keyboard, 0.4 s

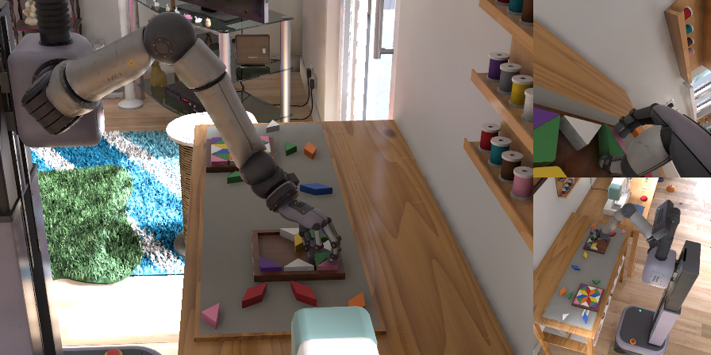R 99 799 1305, 23 95 -20, 74 -30 -60, 36, tips 12 14 105, 20 62 105, 6 62 105, -8 34 52. Base. Camera 839, 0 44 90, 100 1 0

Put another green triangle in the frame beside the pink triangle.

> r21 s3 j1 z6 thumb 0 0 -1 index 0 1 0 middle 0 1 0 ring 0 0 2
